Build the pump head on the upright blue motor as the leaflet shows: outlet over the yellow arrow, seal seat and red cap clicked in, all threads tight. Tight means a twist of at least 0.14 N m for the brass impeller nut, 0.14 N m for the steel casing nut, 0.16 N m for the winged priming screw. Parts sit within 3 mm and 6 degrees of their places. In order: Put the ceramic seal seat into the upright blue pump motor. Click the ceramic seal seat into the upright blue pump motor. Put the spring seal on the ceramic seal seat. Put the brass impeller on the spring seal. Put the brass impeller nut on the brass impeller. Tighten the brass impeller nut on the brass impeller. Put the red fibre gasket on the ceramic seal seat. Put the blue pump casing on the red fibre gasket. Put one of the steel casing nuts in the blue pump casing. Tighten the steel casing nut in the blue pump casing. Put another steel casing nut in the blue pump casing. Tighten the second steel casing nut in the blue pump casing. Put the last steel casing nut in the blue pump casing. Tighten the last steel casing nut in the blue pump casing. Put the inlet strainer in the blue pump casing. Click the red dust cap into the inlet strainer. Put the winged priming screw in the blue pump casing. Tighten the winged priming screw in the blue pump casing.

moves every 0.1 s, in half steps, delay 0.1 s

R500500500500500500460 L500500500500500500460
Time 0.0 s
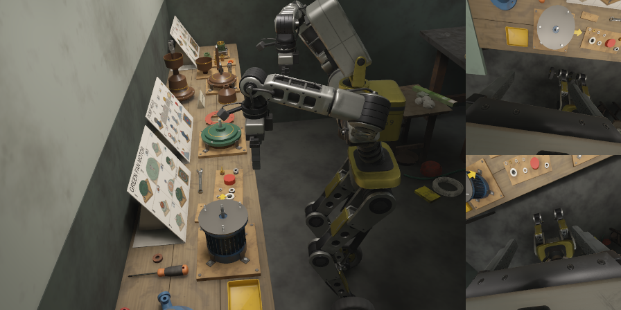C535 R535658571500600500508500600110e552616640 L505663474500600500508500600110e574626459

R497502518500506500460 L511506483500500500460
R494504548500514500460 L530514455500502500460
R489510580500522500467 L547522433500504500464e548536464
R486522602500528500500 L557528421500506500500e562528473
R484532616500532500500 L560532418500506500500e571516486
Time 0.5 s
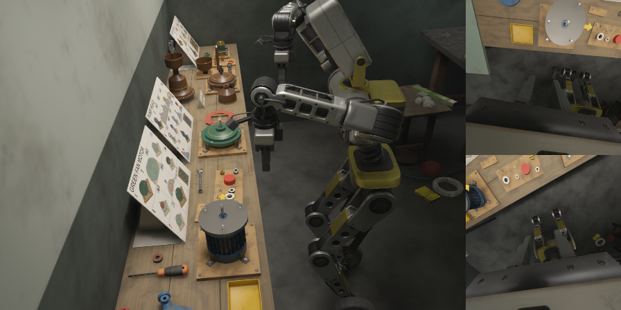C535 R533660583500600500520500598044e553618648 L513666464500600500510500599034e580631454

R482536622500532500500 L561534416498506499500e569514492
R483536620500532500500 L563538416498504499500e566512497
R483538620501534498500 L563542416499504498500e560520495
R483540620502534499500 L563546421499504498500e557528492
R483540620502534501500 L562554427498506499500e556530494
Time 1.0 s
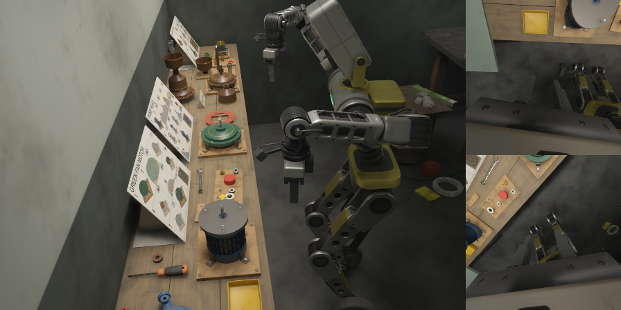C535 R529670615500600499549501587044e563629674 L529677442500600500515500599034e597636451

R481540620502534501500 L554568452e552526499
R482540622502534501500 L543584482498504499500e545522503
R483540614502530501500 L519584520498506499500
R484536604502528501500 L495574557e508520494
R484528587502524499500 L475560582501504498500
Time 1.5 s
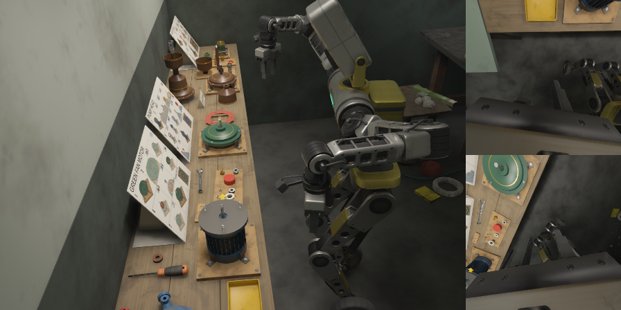C535 R524681646500600499572501569044e576645691 L539696437500600500520500598034e610643451

R488522567501520498500 L465552590501506498500
R493514544502512501500 L460544590500506500500
R497506518 L460538592
L457536594502504501500
R498500499500500500500 L455536595502506501500
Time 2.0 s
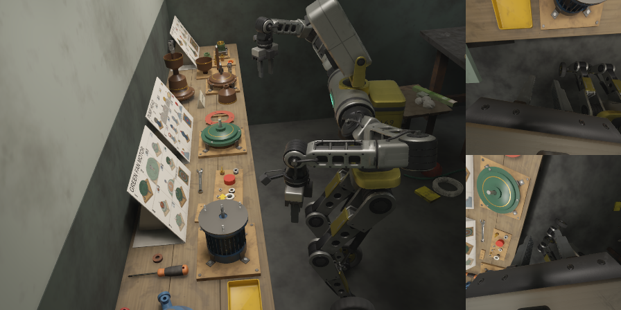C535 R523685659500600500580500560044e581653695 L529709461500600499524501597034e601648446

L456532591500506500500
L460528586500504500500
L461528582502504501500
L461528580e393648514
L459526580500504500500e396620534
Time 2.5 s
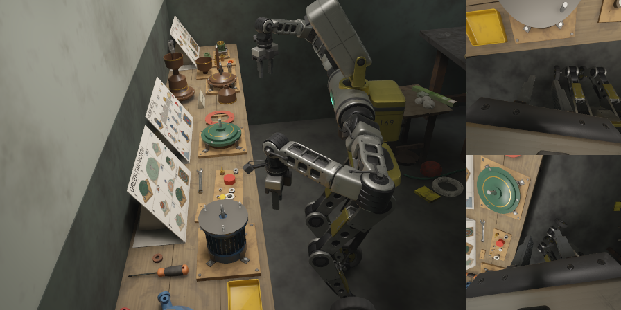C535 R522685659500600500580500560044e581653695 L518717485500600500528500596034e577672441

L455524587500506500500e396576546
L455530593500506500500e403546550
L453532594e409524554
L453532594500506500500e415504554
L451532594502506501500e423496554
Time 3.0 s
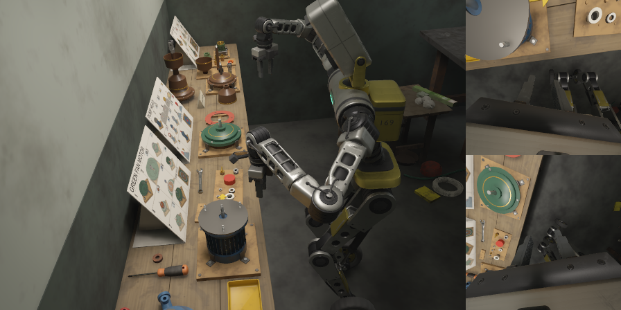C535 R522685659500600500580500560044e581653695 L506725509500600499532501595034e550692453

L452532592502506501500e428490558
L453534593e432498565
L453534593502504501500
L452538592502506501500
L452542590502506501500
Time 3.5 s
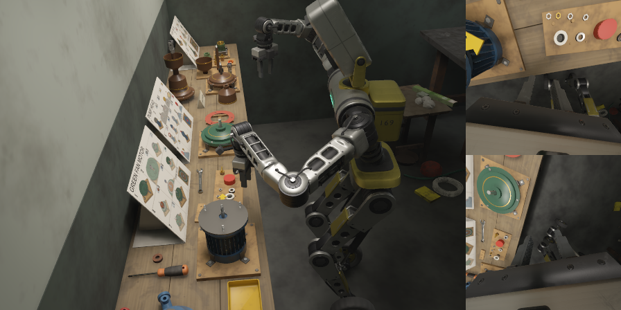C535 R522685659500600500580500560044e581653695 L493734534501600499537500593034e530692471

L455546589501506502500
L455550587
L458558579502504501500
L463564568502506501500
L475564549
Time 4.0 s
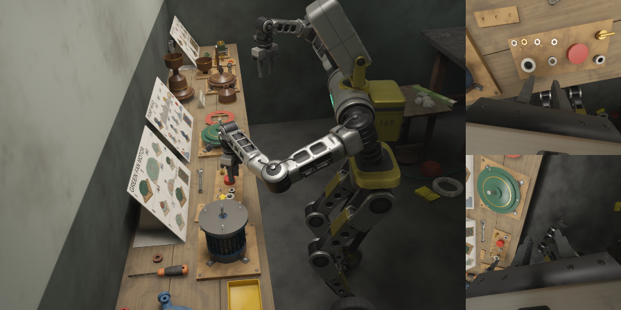C535 R522685659500600500580500560044e581653695 L482747556500600499541501591034e520698494

L486558527502502501500
L493538510
hold
L500502500500502500500
hold
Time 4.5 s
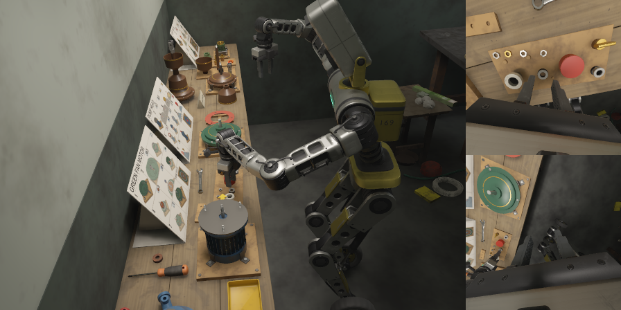C535 R522685659500600500580500560044e581653695 L479757562500600500542500591034e519702502

hold
L500524500
L501546498
L501546498
L500532500
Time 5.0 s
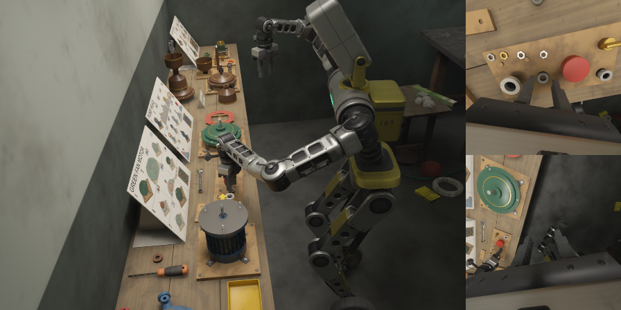C535 R522685659500600500580500560044e581653695 L479763561500600499543501590034e520704503

L500520500
L500512500
hold
hold
L500500500500500500466
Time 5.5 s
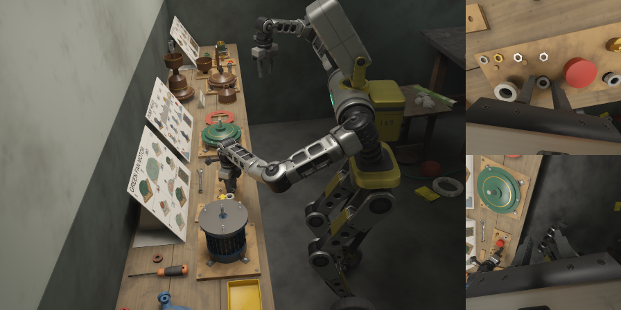C535 R522685659500600500580500560044e581653695 L479767561500600499543501590034e521706504

hold
hold
hold
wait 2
L500482500e495486494
L501460498
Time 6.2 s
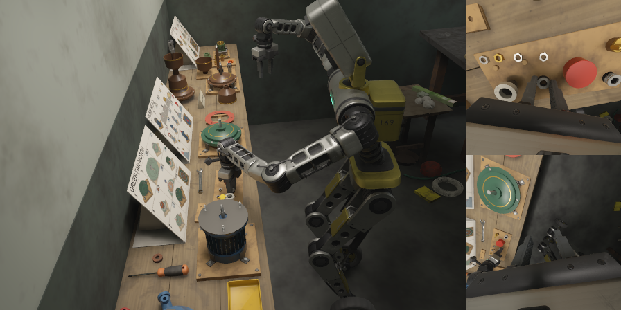C535 R522685659500600500580500560044e581653695 L479766561500600499543501590025e521706504

L500436494
L500418487
L498400472
L497392455
L497394439
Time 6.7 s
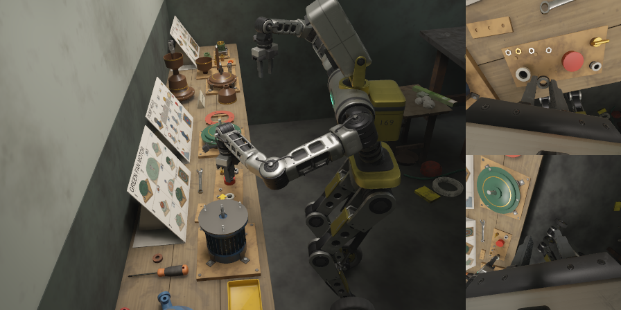C535 R522685659500600500580500560044e581653695 L478745557500600500543501590025e519698499

L497400426e504450445
L497410413e512440433
L495418405e520430425
L495428398e528438427
L496434394e532450434
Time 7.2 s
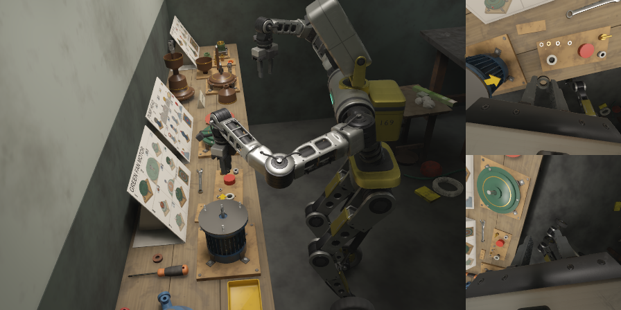C535 R522685659500600500580500560044e581653695 L477721535499600500543501590025e521683482

L495442390e538452436
L494448388e542462442
L495454386e543476448
L495464384e538484457
L495472390
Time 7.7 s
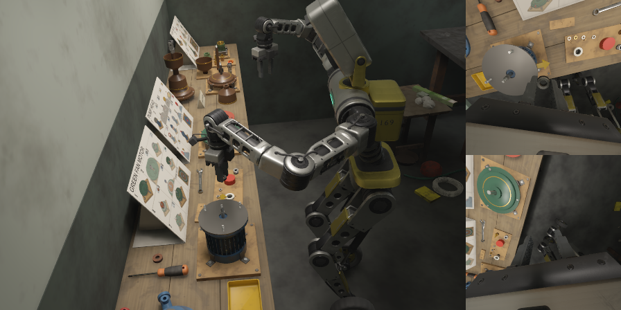C535 R522685659500600500580500560044e581653695 L476706505500600500543500590025e531672466

L496484401
L496502424
L497516447
R500500500 L498514472
hold
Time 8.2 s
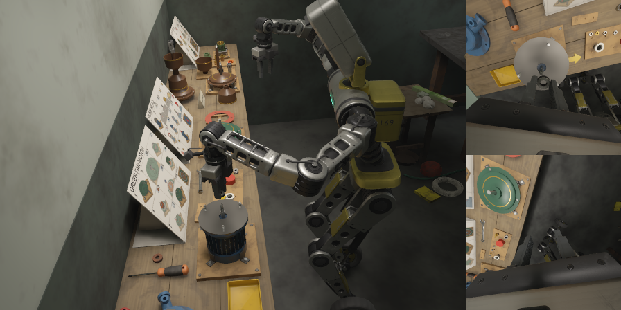C535 R522685659500600500580500560044e581653695 L475705484500600500543500590025e539672458

hold
hold
hold
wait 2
L500526500
L500550500
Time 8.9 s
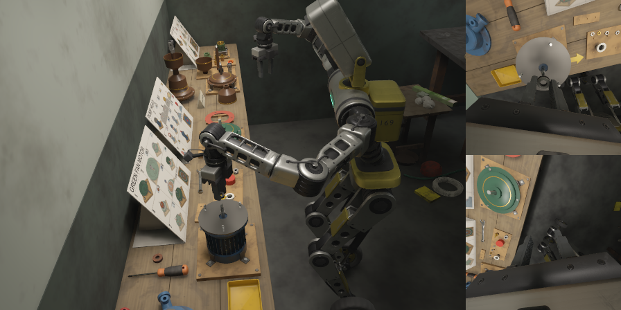C535 R522685659500600500580500560044e581653695 L475706484500600499543501590025e539672458

L501550498
L500532500502498501500
L500518500
L500512500
L500506500
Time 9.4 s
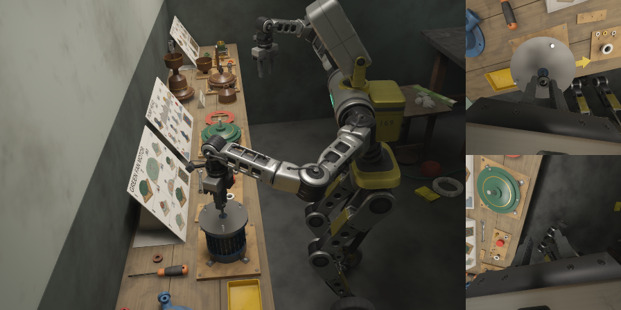C535 R522685659500600500580500560044e581653695 L475716484500600500542500591025e540676457

hold
hold
L500500500
L500504500
L500510500
L500512500
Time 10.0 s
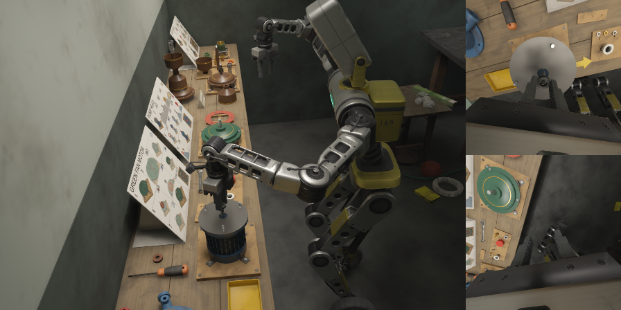C535 R522685659500600500580500560044e581653695 L475717484500600500542500591025e541676457

L500512500
L500512500
L500512500
L500512500
L500512500
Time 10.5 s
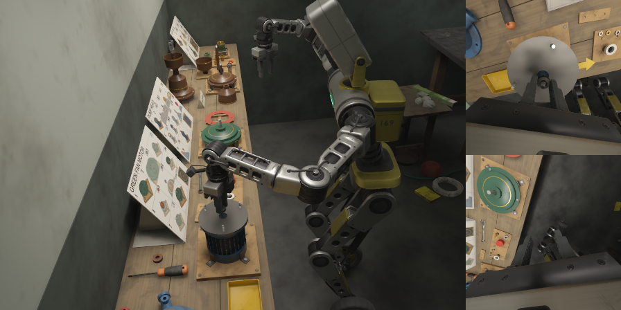C535 R522685659500600500580500560044e581653695 L475720484500600500542500591025e541677457

L500512500
L500510500
L500512500
L500514500
L500512500
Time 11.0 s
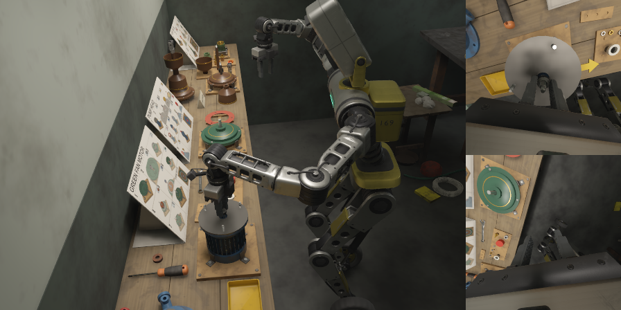C535 R522685659500600500580500560044e581653695 L475723484500600500542500591025e541678456

L500510500
L500510500
L500512500
L500512500
hold
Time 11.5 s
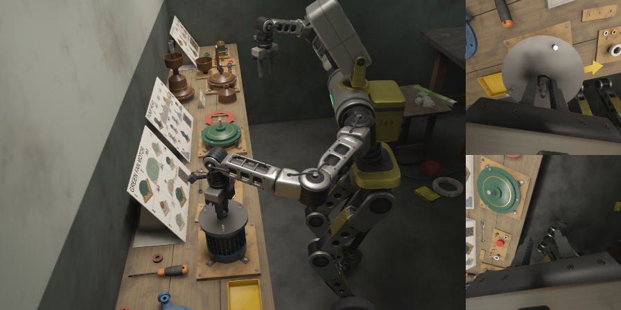C535 R522685659500600500580500560044e581653695 L475726484500600500542500591025e541679456

hold
L500502500500500500510
L500502500500500500505
hold
hold
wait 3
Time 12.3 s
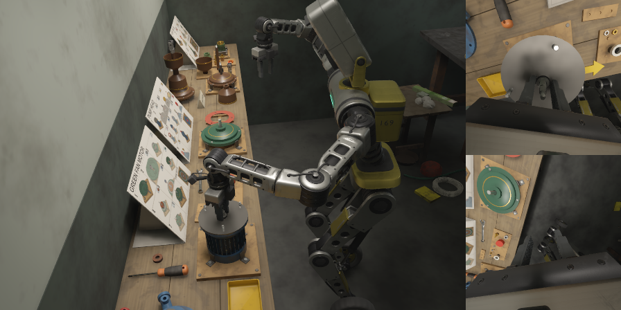C535 R522685659500600500580500560044e581653695 L475727484500600500542500591030e542680456

hold
L500490500500502500500
L500482500
L500486500
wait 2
L500500500499500498485
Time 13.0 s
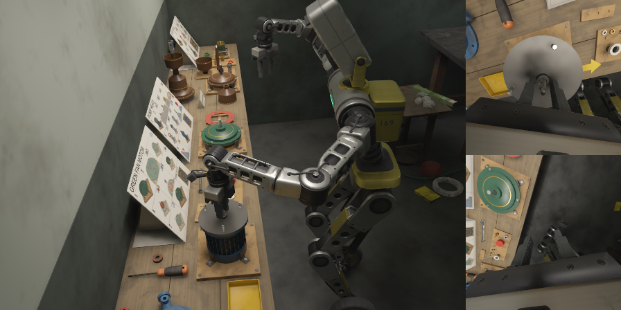C535 R522685659500600500580500560044e581653695 L475724484500600500543500590030e541679456

hold
L500500500500500500500
hold
L500504500
L500510500
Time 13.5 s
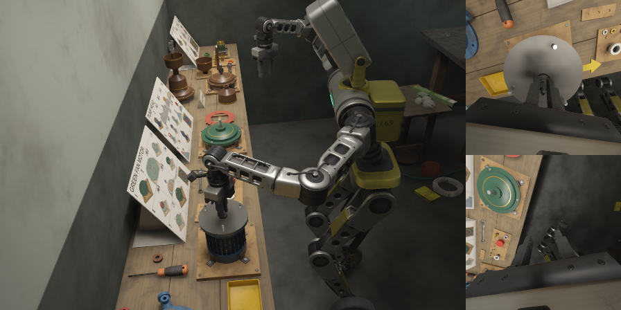C535 R522685659500600500580500560044e581653695 L475724484500600500543500590015e541679456

L500514500
L500516500
L500522500
L500530500
L500534500
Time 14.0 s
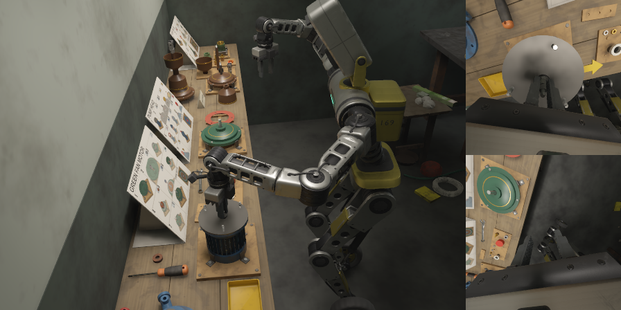C535 R523685659500600500580500560044e581653695 L475726484499600500543500590015e541679456

hold
L500524500
L500506500
L500498500
hold
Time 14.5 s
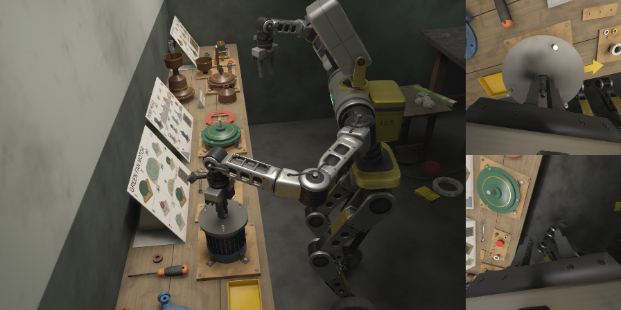C535 R522685659500600500580500560044e581653695 L475726484501600500543500590015e541680456

hold
L500498500
hold
hold
L500482500
L500462500
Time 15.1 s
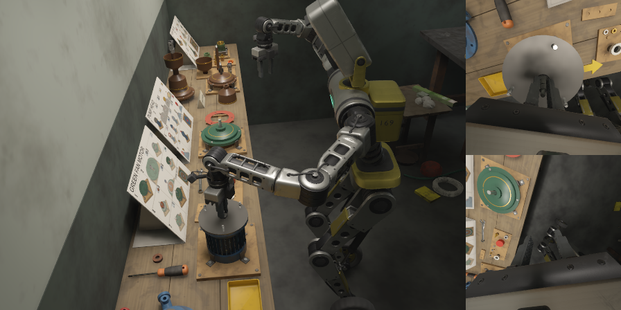C535 R522685659500600500580500560044e581653695 L475725484501600500543500590015e541680457

L500442500
L500434506500500500518
L501442532
L504458562e476482518
L506484592e472490525
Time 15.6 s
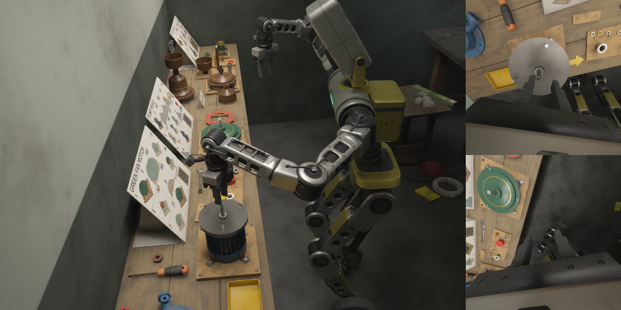C535 R522685659500600500580500560044e581653695 L476710488500600500543500590033e539675458

L508510613e464502535
L509528624e457514546
L509536624e455514551
L509542622
L508544619
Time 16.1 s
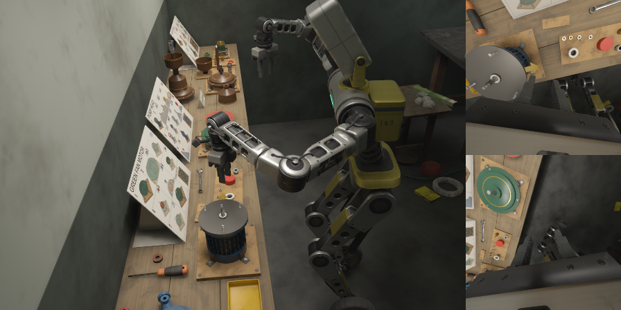C535 R522685659500600500580500560044e581653695 L478715519500600499543500590033e529676468

L509548617
L509550617
L509552617
L509554616
L507556615e476520589
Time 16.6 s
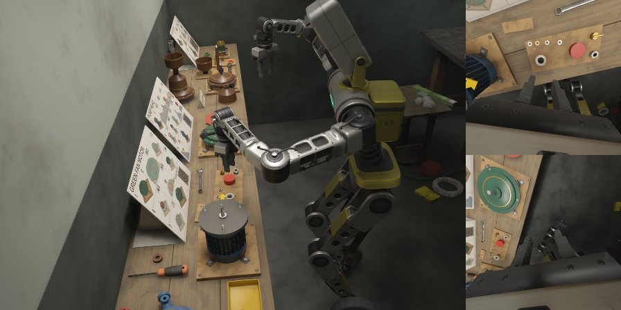C535 R522685659500600500580500560044e581653695 L480728550501600499543500590033e518683488

L508558613e483522591
L508558613e490526595
L509562609e495524601
L506562598
L504558585
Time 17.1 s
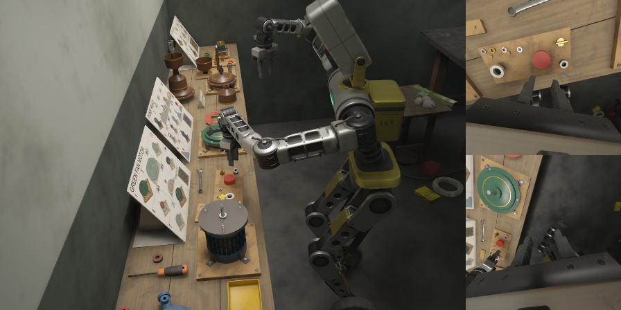C535 R522685659500600500580500560044e581653695 L483744580501600499543500590033e514689513

L504552562
L502542542
L499526518
hold
hold
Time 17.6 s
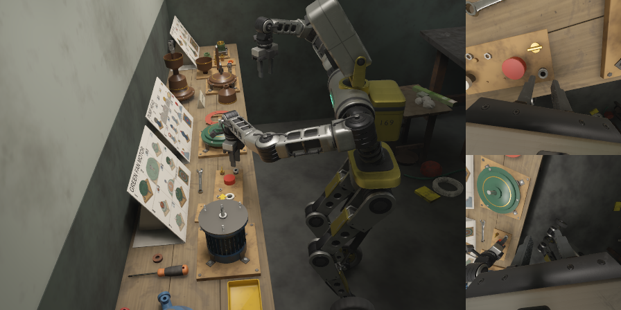C535 R522685659500600500580500560044e581653695 L483755593501600500543500590033e517694530

L500500500
hold
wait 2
L498528499
L498552501
L500552500
